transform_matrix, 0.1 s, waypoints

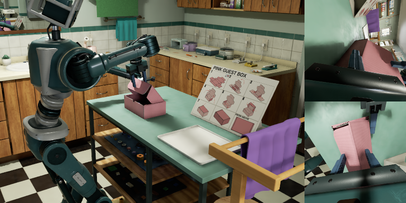R 475 11 165, 18 0 -98, 98 -2 18, 59. L 582 49 64, -5 -94 -34, -49 -27 83, 0. Base. Camera -438 -1459 641, 53 78 -32, 83 -56 0
right matrix: 0.024 0.983 0.181 0.475 1.000 -0.025 0.000 0.011 0.005 0.181 -0.984 0.165; gripper: 0.059
left matrix: 0.872 -0.487 -0.053 0.582 -0.207 -0.269 -0.941 0.049 0.444 0.831 -0.335 0.064; gripper: 0.000
base: 0.000 0.000 0.000

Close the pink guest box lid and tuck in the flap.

right matrix: 0.047 0.984 0.171 0.479 0.999 -0.050 0.008 0.010 0.016 0.171 -0.985 0.132; gripper: 0.058
left matrix: 0.872 -0.487 -0.054 0.582 -0.208 -0.268 -0.941 0.050 0.444 0.831 -0.335 0.063
